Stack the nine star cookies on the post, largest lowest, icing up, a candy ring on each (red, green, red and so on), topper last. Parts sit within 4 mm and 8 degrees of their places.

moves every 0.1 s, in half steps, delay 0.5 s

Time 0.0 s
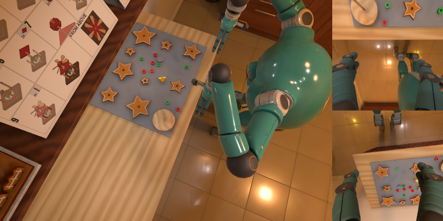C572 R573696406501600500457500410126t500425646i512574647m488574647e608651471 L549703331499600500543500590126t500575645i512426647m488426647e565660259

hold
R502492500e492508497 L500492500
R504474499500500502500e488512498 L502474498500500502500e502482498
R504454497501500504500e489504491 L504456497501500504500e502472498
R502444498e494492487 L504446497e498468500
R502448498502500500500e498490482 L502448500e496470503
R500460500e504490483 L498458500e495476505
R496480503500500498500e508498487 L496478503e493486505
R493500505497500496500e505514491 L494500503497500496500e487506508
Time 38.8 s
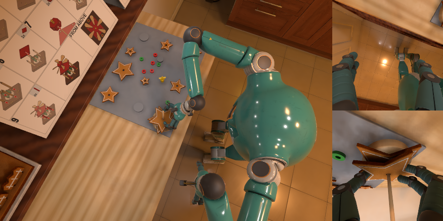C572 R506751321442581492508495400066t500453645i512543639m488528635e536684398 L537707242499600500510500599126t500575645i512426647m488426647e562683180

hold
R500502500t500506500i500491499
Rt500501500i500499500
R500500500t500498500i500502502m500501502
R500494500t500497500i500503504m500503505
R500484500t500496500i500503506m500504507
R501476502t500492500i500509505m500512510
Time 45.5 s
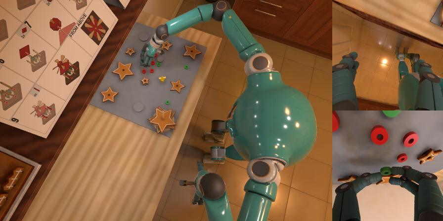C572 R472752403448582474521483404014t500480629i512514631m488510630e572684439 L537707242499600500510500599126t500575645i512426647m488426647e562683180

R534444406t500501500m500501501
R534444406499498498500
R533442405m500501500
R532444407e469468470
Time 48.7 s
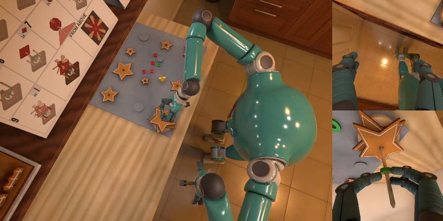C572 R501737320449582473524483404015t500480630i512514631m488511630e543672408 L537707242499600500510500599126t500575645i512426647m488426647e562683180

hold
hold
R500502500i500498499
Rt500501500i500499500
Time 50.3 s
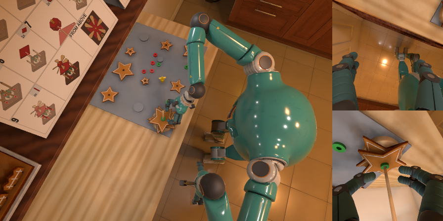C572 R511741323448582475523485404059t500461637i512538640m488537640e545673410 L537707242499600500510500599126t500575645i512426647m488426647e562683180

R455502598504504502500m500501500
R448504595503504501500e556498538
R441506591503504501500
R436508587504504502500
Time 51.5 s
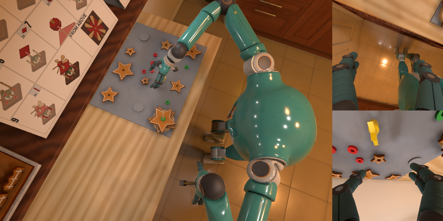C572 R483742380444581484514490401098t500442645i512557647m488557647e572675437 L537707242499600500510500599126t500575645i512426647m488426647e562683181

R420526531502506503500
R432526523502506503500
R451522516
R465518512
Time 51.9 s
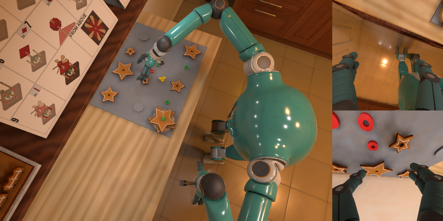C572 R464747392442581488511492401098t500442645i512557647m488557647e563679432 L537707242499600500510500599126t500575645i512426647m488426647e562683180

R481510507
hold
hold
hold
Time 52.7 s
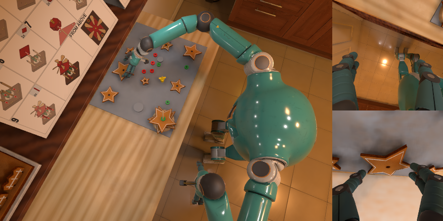C572 R447754399440580491507494400098t500442645i512557647m488557647e552688423 L537707242499600500510500599126t500575645i512426647m488426647e562683180

R500508500t500503499i500488489m500488488
Rt500503497i500488485m500489485
R500500500t500496500i500500502m500500501
Rt500503501i500500507m500503507
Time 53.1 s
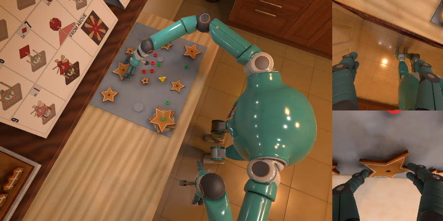C572 R447758399440580491506494400075t500453646i512546646m488546647e551688423 L537707242499600500510500599126t500575645i512426647m488426647e562683181

Rt500509501i500498508m500500508
Rt500516499i500487492m500490493
Rt500513499i500486490
Rt500511499
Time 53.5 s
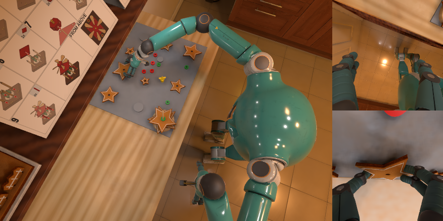C572 R447758398440580491506494400067t500452644i512538636m488534635e551689423 L537707242499600500510500599126t500575645i512426647m488426647e562683181

Rm500499498
hold
R500498500i500487497
R501492497
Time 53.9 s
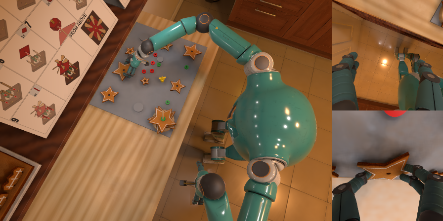C572 R447758399440580491506494400061t500456645i512540639m488529636e551689423 L537707242499600500510500599126t500575645i512426647m488426647e562683181

R505482492
R513470483500498500500
R523462472500494500500
R533454454500488500500
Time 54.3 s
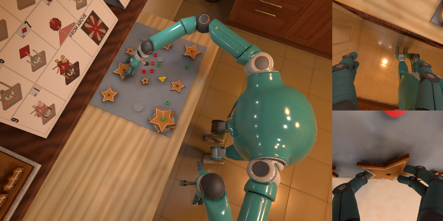C572 R447758398440580491506494400061t500456645i512540637m488528634e551689423 L537707242499600500510500599126t500575645i512426647m488426647e562683181

R540452443500484500500
R545446432500482500500e521460511
R551446426500480500500
R554444424500480500500i500488498
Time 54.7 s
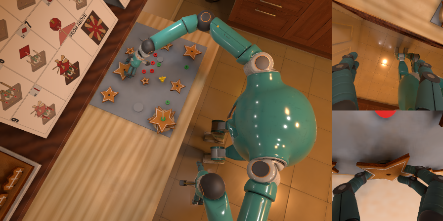C572 R450753395440580490508494401061t500456645i512540637m488528634e553685424 L537707242499600500510500599126t500575645i512426647m488426647e562683181

R553446425500482500500
R550442425500480500500
R550442425499480498500
R549442427499482498500
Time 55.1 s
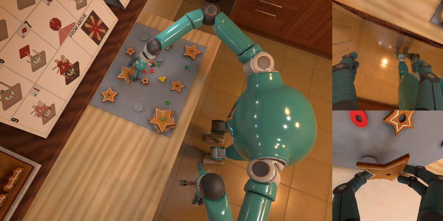C572 R459741381442580483521494402061t500456645i512540637m488528634e557678427 L537707242499600500510500599126t500575645i512426647m488426647e562683181

R550442425500482500500e504468491
R551442426500480500500e501466486
R553440425500480500500
R554442427499480498500
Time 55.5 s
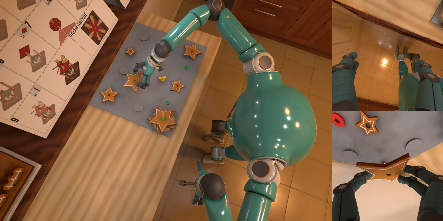C572 R471729364445580475535494406061t500456645i512540637m488528634e560672427 L537707242499600500510500599126t500575645i512426647m488426647e562683181

R554446427499482498500
R558454427500482500500
R563462431500480500500
R559478440500480500500e497478483
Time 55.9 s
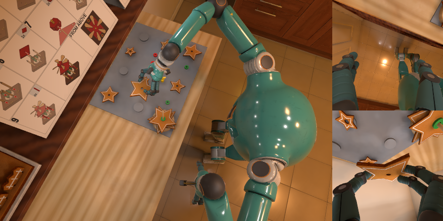C572 R482717348449579467548495412061t500456645i512540637m488528634e560666425 L537707242499600500510500599126t500575645i512426647m488426647e562683181

R552490451500482500500
R542500465500488500500
R531504474499494498500
R517502485
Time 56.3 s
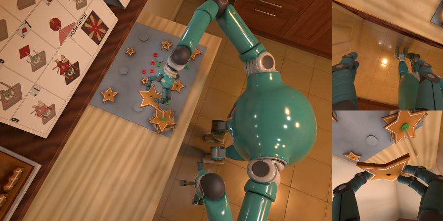C572 R496706331455580460561494421061t500456645i512540637m488528634e559661421 L537707242499600500510500599126t500575645i512426647m488426647e562683181

R506500494500498500500
hold
hold
R497516499500504500500
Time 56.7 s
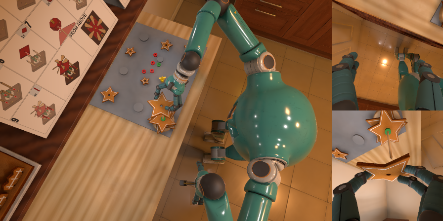C572 R504706324458580457566494425061t500456645i512540637m488528634e558658418 L537707242499600500510500599126t500575645i512426647m488426647e562683180

R496532498500508500500
R499540498
R500538500500504500500
R500532500
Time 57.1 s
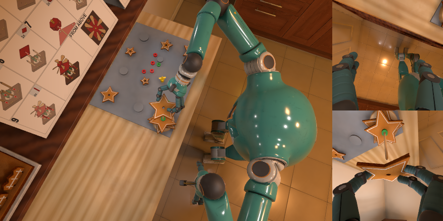C572 R505706323458580456567495426061t500456645i512540637m488528634e558658418 L537707242499600500510500599126t500575645i512426647m488426647e562683180

R500526500
R500526500
R500536500e494508499
R500552500
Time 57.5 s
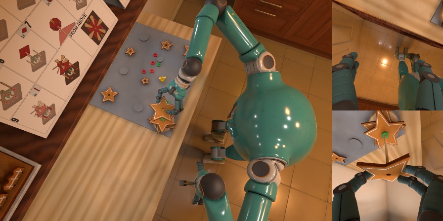C572 R504713323456580458564495423061t500456645i512540637m488528634e556660418 L537707242499600500510500599126t500575645i512426647m488426647e562683180

R500564500
R498580501
R498586501
R500580500
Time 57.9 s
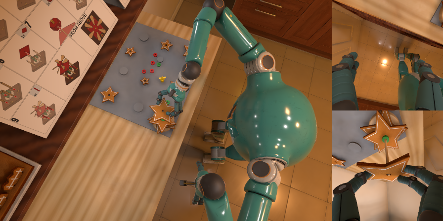C572 R504720323456580458563495423061t500456645i512540637m488528634e554663418 L537707242499600500510500599126t500575645i512426647m488426647e562683180

R500564500e485532495
R500548500
R500532500
R500514500
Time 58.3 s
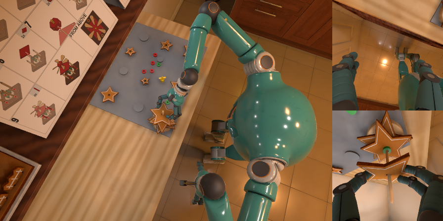C572 R504736323456580458564495423061t500456645i512540637m488528634e550671417 L537707242499600500510500599126t500575645i512426647m488426647e562683180

hold
hold
R499502498t500508499i500490499
Rt500503500i500497500
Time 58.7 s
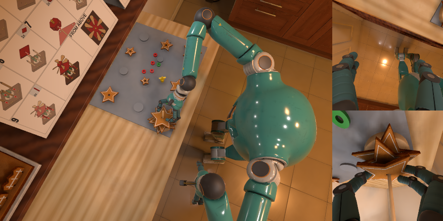C572 R504747323456580458563495423061t500456645i512540637m488528634e548677416 L537707242499600500510500599126t500575645i512426647m488426647e561683181

Rt500499500i500501501m500501501
R498494501t500498501i500502503m500502504
R500484500t500498500i500502503m500503504
R501474502t500498500i500501503
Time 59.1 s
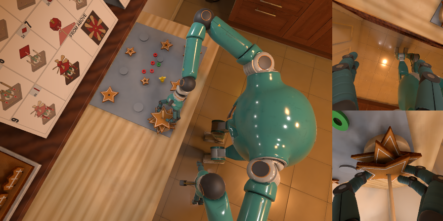C572 R504748323456580458563495423061t500456645i512540637m488528634e548677416 L537707242499600500510500599126t500575645i512426647m488426647e561683181

R509468506t500497500i500503506m500505506
R514466510t500495500i500507506m500514509
R510478508t500495500i500505505m500515508
Rt500497500m500512504
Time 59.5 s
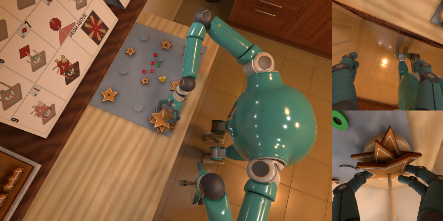C572 R504746323456580458563494423065t500454646i512543640m488530637e548677416 L537707242499600500510500599126t500575645i512426647m488426647e561683181

Rt500501500m500506501
Ri500499500
R501500502t500506500i500496500m500496498
R509494511500504500500t500511493i500488492m500488490
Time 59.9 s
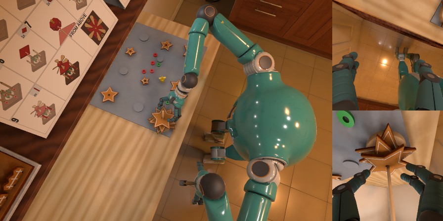C572 R506740325456580458563495423079t500450646i512550646m488543646e551673418 L537707242499600500510500599126t500575645i512426647m488426647e561683181

R516488523499510498500t500511490i500488490m500488488
R514484538497522499500t500508490i500486485m500488486
R508484551497532499500t500510489i500490490m500496493
R493486565497536499500i500496494m500496496
R477488573497536499500t500505497i500502501m500501500e536490527
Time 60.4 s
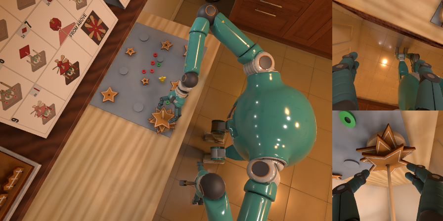C572 R506740325456580459563495423077t500452646i512548646m488545646e552673419 L537707242499600500510500599126t500575645i512426647m488426647e561683181

R460494576497538499500t500498505i500500499m500498498
R450496575497538499500t500493505i500498499m500498499
R445500574497538499500t500501498
R442502573497536499500m500498499
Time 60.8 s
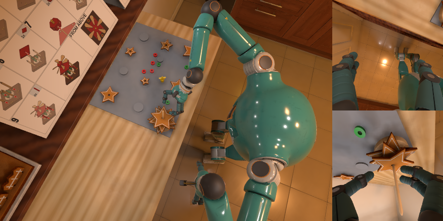C572 R508737334450579466548493413048t500466633i512531632m488532632e558671425 L537707242499600500510500599126t500575645i512426647m488426647e561683181

R442504573497536499500t500504495m500499500
R445506574497538499500t500501499i500498500m500498500
R447508575497538499500t500500499i500499500m500500501
R451510577497536499500i500501500m500501500e501502502
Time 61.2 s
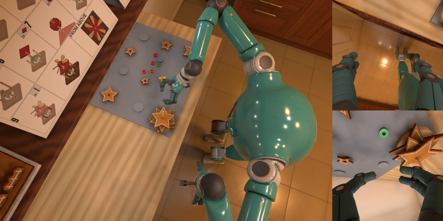C572 R499735351442579479522491403048t500465635i512530631m488530631e563671430 L537707242499600500510500599126t500575645i512426647m488426647e562683180

R458512580497538499500i500501500m500501500
R466514582497538499500
R478518586497538499500
R488520587497536499500
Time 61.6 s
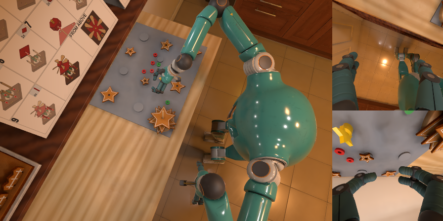C572 R487736367439579494495488401043t500469630i512529631m488529630e564673431 L537707242499600500510500599126t500575645i512426647m488426647e562683180

R500522587497536499500
R511526587497538499500e517506513
R521530583498538501500e521506515
R528534579497536499500e521510515
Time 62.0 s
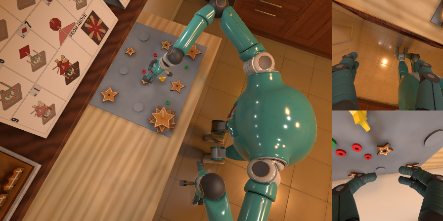C572 R479739385440580509468486406043t500469629i512529631m488529631e565675432 L537707242499600500510500599126t500575645i512426647m488426647e562683180

R532538574497536499500e520508513
R530536568497536499500
R527536559497538499500
R521534548497536499500
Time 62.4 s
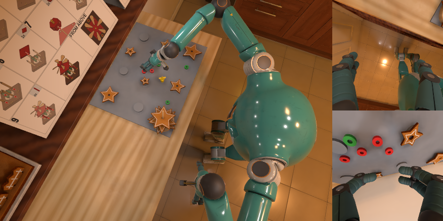C572 R480744404445580523443485419043t500469629i512529631m488529631e569677435 L537707242499600500510500599126t500575645i512426647m488426647e562683180

R513532537499524498500
R507528526499512498500
R502516515500506500500
hold
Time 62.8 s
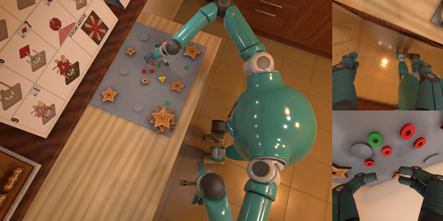C572 R487753422455581537421483441043t500469629i512529631m488529631e572679438 L537707242499600500510500599126t500575645i512426647m488426647e562683180

hold
hold
R501508497t500509500i500492500m500492500
R501518497t500513500i500488500m500488500
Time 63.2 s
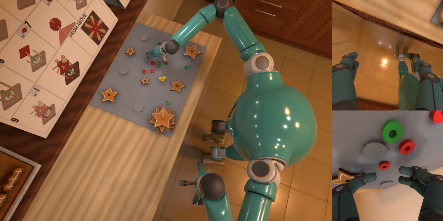C572 R489759428460582541415483451043t500469629i512529631m488529631e572681438 L537707242499600500510500599126t500575645i512426647m488426647e562683180

R500518500i500488500m500488500
R500510500t500508500i500493500m500493500
R500504500t500505500i500495500m500495500
Rt500494499i500499499m500500499
Rt500495499i500498499m500499499
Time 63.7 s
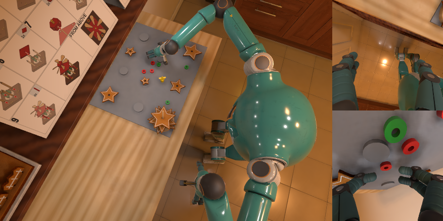C572 R489760428460582542414483451036t500473629i512526631m488526631e571682438 L537707242499600500510500599126t500575645i512426647m488426647e562683181

Rt500497498i500497498m500498498
Rt500504499i500494499m500494499
Rt500504499m500495499
Rt500504499
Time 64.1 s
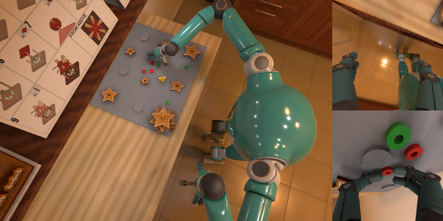C572 R489762428460582542414483451018t500483630i512518631m488517631e571682438 L537707242499600500510500599126t500575645i512426647m488426647e562683181

Rt500504499i500495499m500497500
hold
R500498500t500503499i500496499m500499501
R501492497t500502499
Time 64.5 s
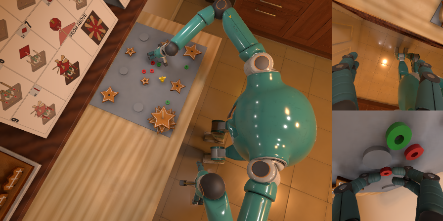C572 R489762428460582542414483451017t500480628i512515630m488514629e571682438 L537707242499600500510500599126t500575645i512426647m488426647e562683181

R501482490
R503472475500498500500
R504466457500496500500
R507462439500492500500
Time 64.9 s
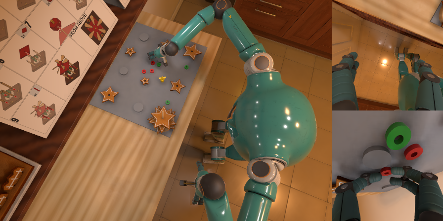C572 R489762428460582542414483451015t500480629i512514630m488510629e571682438 L537707242499600500510500599126t500575645i512426647m488426647e562683181

R508460422500488500500i500497499
R511458411500488500500m500501500
R510456407500488500500e470478474
R509456405499488498500
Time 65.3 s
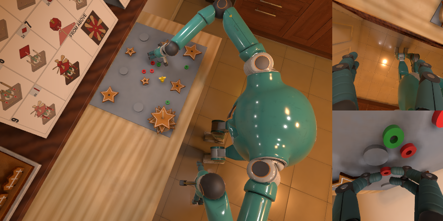C572 R490758424460582541415483450015t500480629i512514630m488510630e571681437 L537707242499600500510500599126t500575645i512426647m488426647e562683181

R509454405499490498500
R509456405500490500500
R508454403500488500500m500499500
R508454406500488500500e462474458
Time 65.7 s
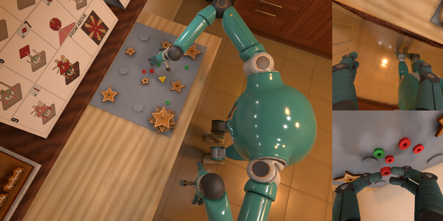C572 R492749407456582538419483444015t500480629i512514631m488511630e567677434 L537707242499600500510500599126t500575645i512426647m488426647e562683180

R508452406500488500500e461468449
R508450406500488500500
R506450407500488500500
R507448409500488500500m500501500
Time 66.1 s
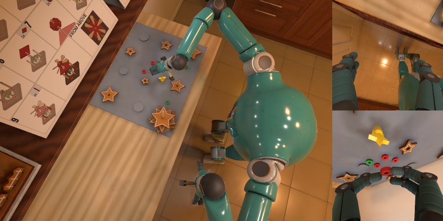C572 R494738383453582533425483436015t500480629i512514631m488511630e558673427 L537707242499600500510500599126t500575645i512426647m488426647e562683180

R507448409500488500500
R507448409500488500500
R509450408499488498500e479464431
R509452408499488498500
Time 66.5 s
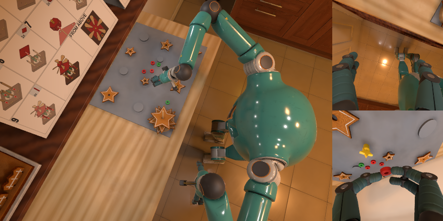C572 R495728366450582530430483430015t500480629i512514631m488510630e550667415 L537707242499600500510500599126t500575645i512426647m488426647e562683181

R509458412500488500500m500499500
R511476423500488500500
R511492434500490500500
R510504452498494501500
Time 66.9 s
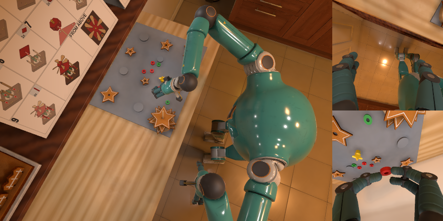C572 R497717346448582525437483424015t500480629i512514631m488511630e544661401 L537707242499600500510500599126t500575645i512426647m488426647e562683181

R508508467498496501500
R503506486
R501504497m500501500
hold
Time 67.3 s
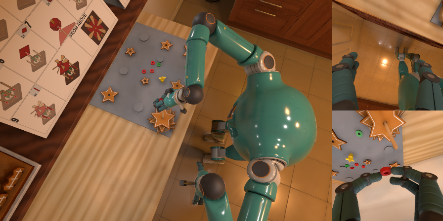C572 R499710326447582521444484419015t500480629i512514631m488511630e541657388 L537707242499600500510500599126t500575645i512426647m488426647e561683181

Rt500502499
R500500500
hold
R502510499
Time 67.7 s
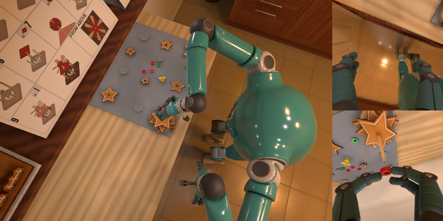C572 R500711322446582519445483418015t500480629i512514631m488510630e540658385 L537707242499600500510500599126t500575645i512426647m488426647e562683181

R505522497
R504528495
R501524497
R500524500
R500530500
